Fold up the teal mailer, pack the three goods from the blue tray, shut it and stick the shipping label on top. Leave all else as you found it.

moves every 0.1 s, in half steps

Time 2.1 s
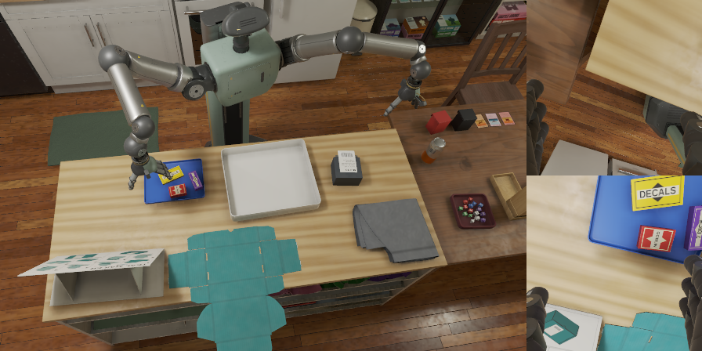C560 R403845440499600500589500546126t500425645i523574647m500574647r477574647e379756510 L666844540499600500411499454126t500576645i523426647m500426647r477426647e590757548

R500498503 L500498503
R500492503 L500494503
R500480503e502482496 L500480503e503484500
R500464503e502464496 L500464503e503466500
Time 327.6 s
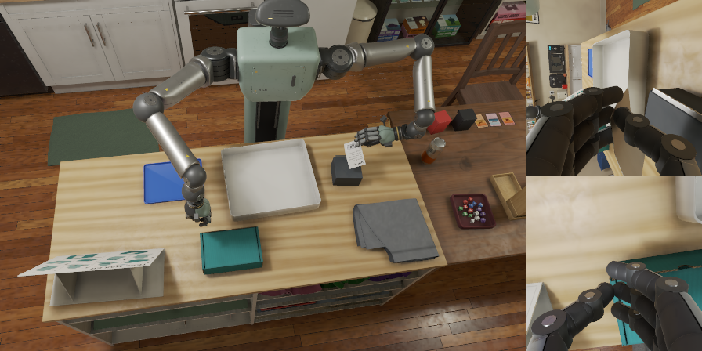C560 R454857405500600500600500508000t500491645i523502646m500506647r477503646e414764464 L617849498407537499537593500000t500508644i523499645m500494648r477497645e666776562

B502463501
B503451501
B504445501
L493498500 B504447501
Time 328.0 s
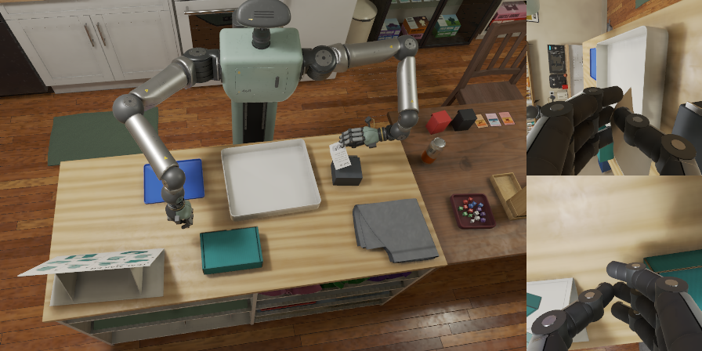C560 R433858402500600500600500508000t500491645i523502646m500506647r477503646e395764461 L596849495407538499538593501000t500508644i523499645m500494648r477497645e647776561

B503454501
B503463501
Lt500493497m500511495 B502479501
hold
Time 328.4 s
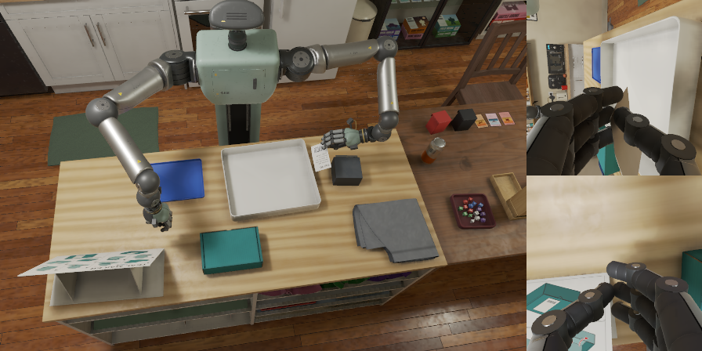C560 R417858399501600500600499508000t500491645i523502646m500506647r477503646e379764458 L580849493407538499538593501000t500508644i523499645m500494648r477497645e630776558

hold
R540488477500498497500e538486478 L480502475 B500500500
R568482447500496493500e574478460 L446500445
R572482432500496490500 L430498432
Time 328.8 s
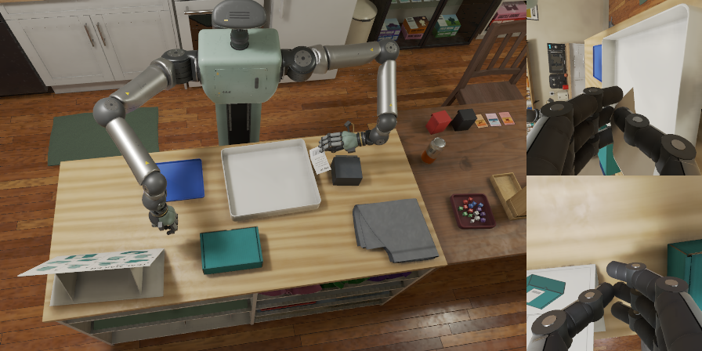C560 R426855394502600500599498510000t500491645i523502646m500506647r477503646e387761454 L576849487407537499537593501000t500508644i523499645m500494648r477497645e631778555

R573482433500496490500 L429498431
R576478438501496492500 L434498434
R578476440501496492500 L437498439
R579478439500496490500 L436498437
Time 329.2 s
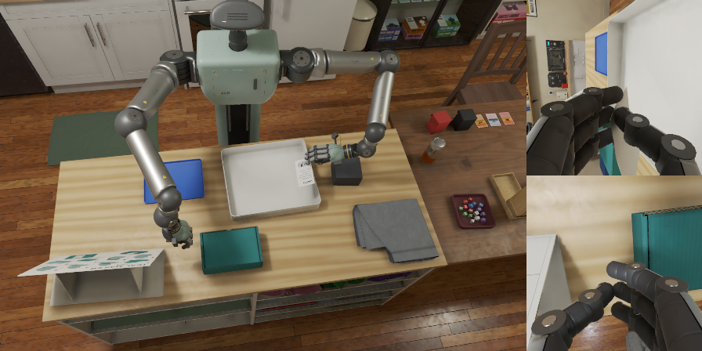C560 R443851379509600502599491513000t500491645i523502646m500506647r477503646e408762445 L561849472407537499537593501000t500508644i523499645m500494648r477497645e632782544

R573482443499496491500 L435498436500496500500
R542488465e585514489 L435498436
R510494490499500498500e535504497 L433498437
R493496500e507500500 L433498437497498500500
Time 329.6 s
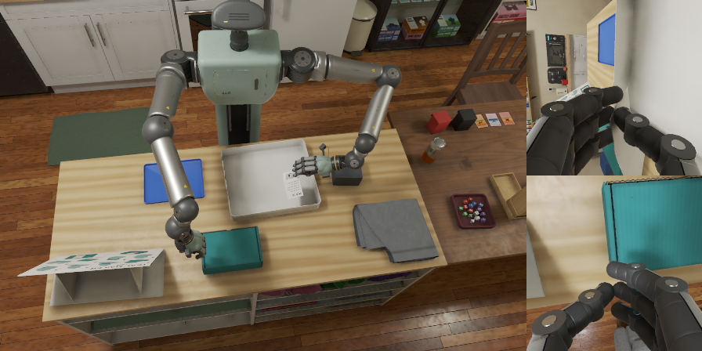C560 R454849371513599502598487514000t500491645i523502646m500506647r477503646e425764442 L547850457407537498537593502000t500508644i523499645m500494648r477497645e632787530

L432498435
L435498436
L438500436
L438500436e473516421
